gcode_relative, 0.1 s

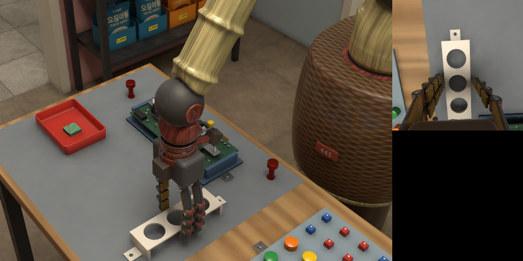R 613 -77 39, 0 -1 -100, -11 -99 1, 72. Camera 1139 458 885, -56 -52 -64, -70 71 3

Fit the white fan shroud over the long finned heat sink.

G91 G1 X0.0 Y0.0 Z0.0 A0.0 B0.0 C0.0 S51.3
